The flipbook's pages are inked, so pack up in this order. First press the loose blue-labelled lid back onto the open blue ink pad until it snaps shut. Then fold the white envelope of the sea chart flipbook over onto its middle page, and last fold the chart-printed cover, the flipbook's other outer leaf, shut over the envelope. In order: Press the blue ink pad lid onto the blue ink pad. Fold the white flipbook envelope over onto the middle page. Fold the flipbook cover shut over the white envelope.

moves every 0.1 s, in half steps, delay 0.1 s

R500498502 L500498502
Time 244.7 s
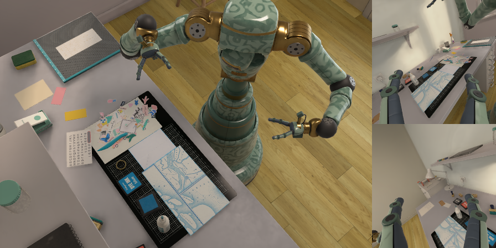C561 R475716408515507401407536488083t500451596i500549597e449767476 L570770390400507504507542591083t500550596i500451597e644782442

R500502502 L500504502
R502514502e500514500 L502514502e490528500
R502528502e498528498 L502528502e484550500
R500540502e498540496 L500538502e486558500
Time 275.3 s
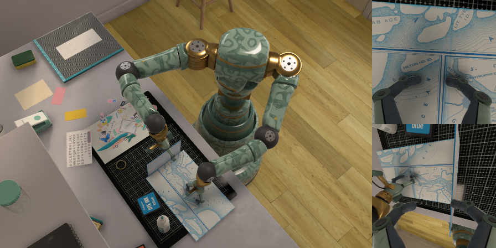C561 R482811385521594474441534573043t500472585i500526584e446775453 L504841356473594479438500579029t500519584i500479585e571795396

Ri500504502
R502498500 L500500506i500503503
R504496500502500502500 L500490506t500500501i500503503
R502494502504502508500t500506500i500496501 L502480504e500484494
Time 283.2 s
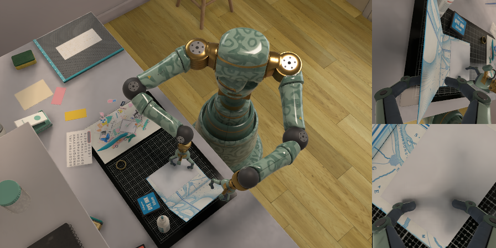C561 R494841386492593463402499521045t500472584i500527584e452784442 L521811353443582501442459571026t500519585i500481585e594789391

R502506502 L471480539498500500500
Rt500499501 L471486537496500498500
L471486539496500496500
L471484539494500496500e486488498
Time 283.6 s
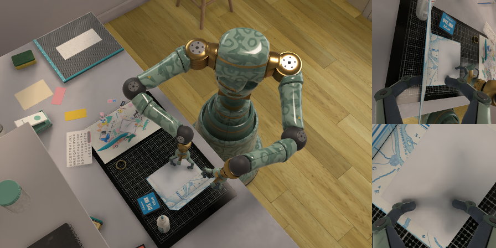C561 R494841386492593463402499521045t500472584i500527584e452784442 L515807361444583499442462571026t500519585i500481585e592788390

L471484537494500496500e484484498
L475488533496500496500
Rt500500501 L481492525498500498500
Ri500504503 L487496518
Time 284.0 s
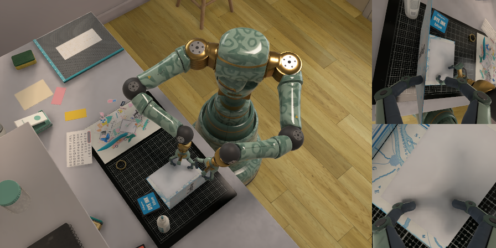C561 R494841386492593463402500521045t500472585i500527584e452784442 L509805368446584496441465573026t500519585i500481585e589786390

L496498510
hold
hold
R502492502t500505501i500496502 L500476498500502500500
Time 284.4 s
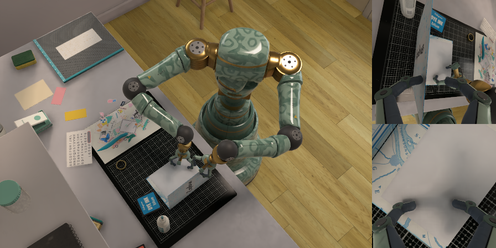C561 R494841386492593463402499521045t500472585i500528585e452784442 L508805369446584496441465573026t500519585i500481585e589786390

R502476502t500506500i500495501 L502454492500504500500
R500464502498504498500i500491499 L519456475
R500456504498510496500 L537468455500502500500
R502450504500520492500 L554482441
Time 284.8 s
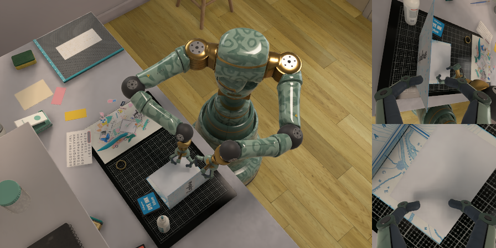C561 R494834386492593463403501524032t500478585i500521585e451781443 L511797362447584498442465574026t500519585i500481585e589781389

R500446504500530490500t500501500 L564494436498500500500t500506500i500494500
R500442504500532490500t500501499i500493497 L574510446496494492500t500513503i500483507
R500442504500534488500t500510495i500482489 L579524460494488484500t500520510i500473512
R498442506500534488500t500502499i500496498e498476502 L583532470495484480500t500523511i500475510
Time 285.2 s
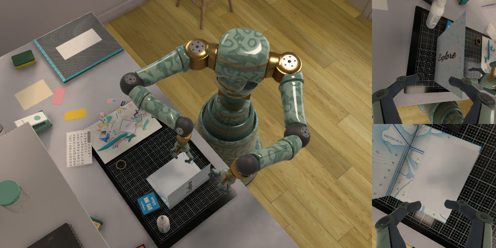C561 R493823386492593465410508544026t500479584i500516584e450778443 L525798351450587495438469573045t500527587i500471590e593780389

R498442506498534488500t500500501i500506503e500474500 L579534476495484480500
R500444504498532488500 L565530482494488484500t500511502e534502503
R502446500500532488500 L546520489496492490500
R506452496500534488500 L524508495498496494500
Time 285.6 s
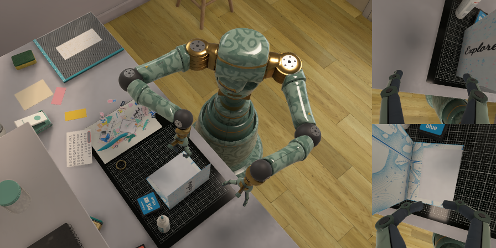C561 R493810387492594467428517567025t500481584i500517585e450772444 L541805345464592486428481566083t500549596i500451597e604781390

R512458488500530490500 L508504500
R525464469502518496500
R542470447504506502500
R556480434506500504500
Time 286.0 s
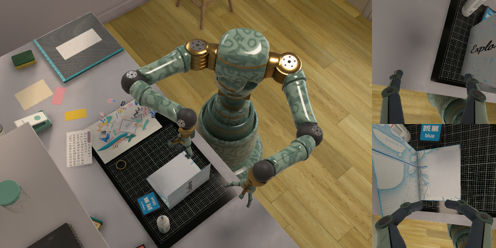C561 R498802380491595470440519578027t500481584i500518585e456768435 L542806345465593486427482566083t500550596i500451597e605781390

R560490430506500506500
R550504441504500506500
R535518461504500504500
R517532480504500504500
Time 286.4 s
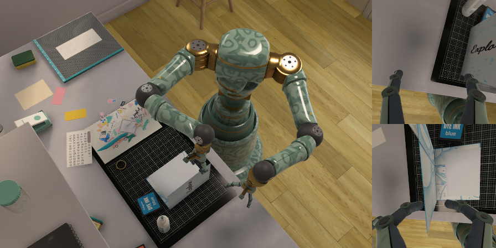C561 R509803367487596474439513578027t500481584i500518585e469767421 L542806345465593486427482566083t500550596i500451597e605781390

R502538496504500502500
R490528514
R481516527
R473512539496500498500
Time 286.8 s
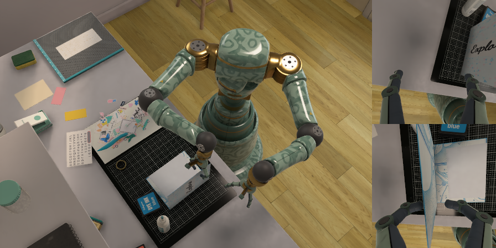C561 R507809368486596476439511579027t500481584i500518585e467770422 L542806345465593486427482566083t500550596i500451597e605781390

R467512545494500496500e457502541
R465518547494500496500e455504547
R465524547492500494500e457518549
R467532543490500492500e458524553
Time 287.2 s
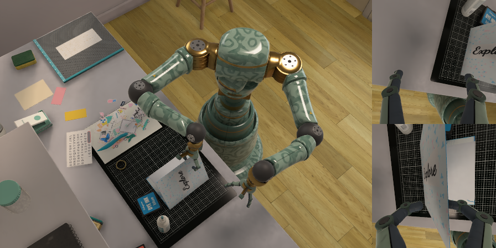C561 R500814378490595471440517578027t500481584i500518585e457772433 L542806345465593486427482566083t500550596i500451597e605781390

R471536539486500490500
R473540537486500490500
R477546533490500492500
R481548527492500494500
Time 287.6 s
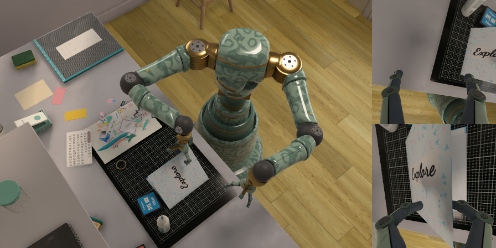C561 R494823386497593462441528576027t500481584i500518585e449778445 L542806345465593486427482566083t500550596i500451597e605781390

R485548522492500496500
R490544516494500496500
R494538510496500496500
R500528504496500498500
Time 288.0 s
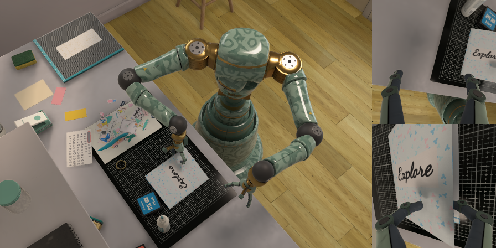C561 R491833389500591458442534574027t500481584i500518585e447782451 L542806345465593486427482566083t500550596i500451597e605781390

R502518500496500498500
R500514504
R494514510
R492510514
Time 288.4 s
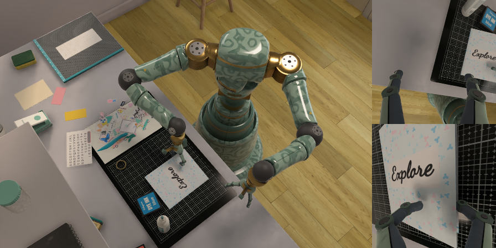C561 R490837390501590457442536574027t500481584i500518585e447784453 L542806345465593486427482566083t500550596i500451597e605781390

R492506516
R489502518
R489500518502500502500
R490498516506500504500
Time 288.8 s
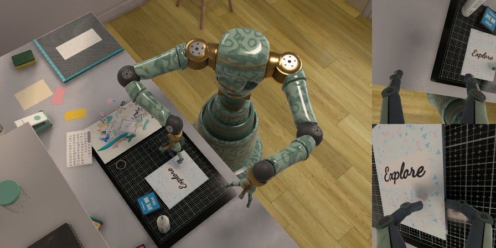C561 R488838393500590457442535574027t500481584i500518585e446783456 L542806345465593486427482566083t500550596i500451597e605781390

R490492516508500506500t500495500i500505500
R489472518t500487503i500517506
R489450520502500502500t500481510i500527512
R491440526506500510500t500476511i500524510
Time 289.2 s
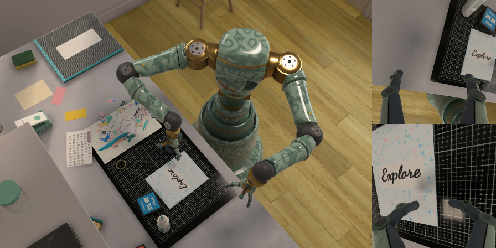C561 R485833397498592461441530575053t500469589i500533592e445781460 L542806345465593486427482566083t500550596i500451597e605781390

R493438530513502518500t500482508
R493438534517502524500t500489503i500506501
R495438536519500527500t500496500e503474482
R497446532517500524500e503474480
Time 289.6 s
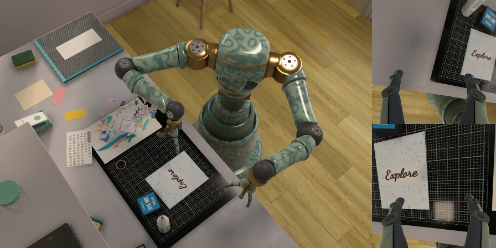C561 R483821403484594470439514578083t500451597i500549597e444777460 L542806345465593486427482566083t500550596i500451597e605781390

R497458524513502518500 L502498502
R498474514508502510500
hold
hold
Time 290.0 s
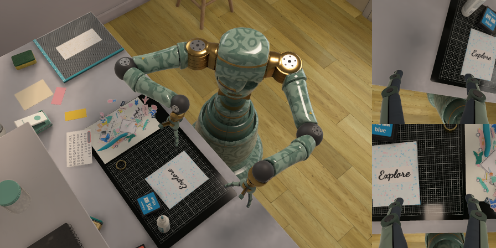C561 R482813408473594479439500579083t500450596i500549597e445773457 L542806345465593486427482566083t500550596i500451597e605781390

hold
hold
hold
hold
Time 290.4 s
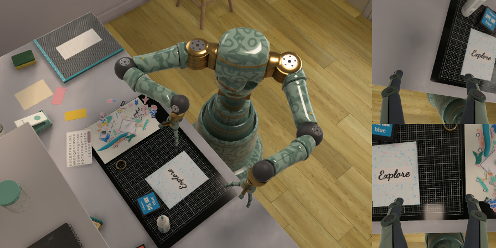C561 R482813408473594479439500579083t500450596i500549597e445773457 L542806345465593486427482566083t500550596i500451597e605781390

hold
hold
hold
hold
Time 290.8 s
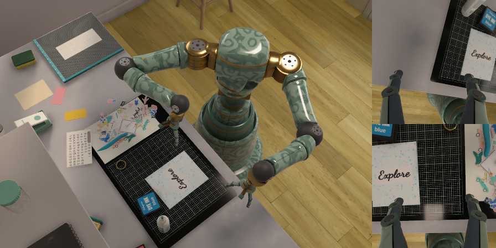C561 R482813408473594479439500579083t500450596i500549597e445773457 L542806345465593486427482566083t500550596i500451597e605781390

done
